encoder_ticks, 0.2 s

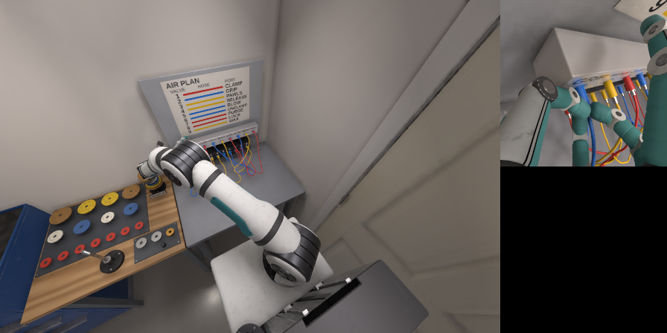R joints -31 60 72 -75 65 -132, 766 175 201, 60 -67 -45, -79 -58 -20, 3, tips 0 -2 128, 89 -29 145, 8 10 134, -11 7 134, -89 -29 145. Torso joints 798. Base. Camera 7 154 880, 58 -29 -76, -45 -89 0
1690,2725,2865,1191,2792,549,3,0,-2,128,89,-29,145,8,10,134,-11,7,134,-89,-29,145,798,0,0,2048

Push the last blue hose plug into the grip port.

1695,2733,2848,1187,2787,543,0,0,-2,127,89,-29,145,0,0,126,-1,1,127,-90,-29,145,798,0,0,2048
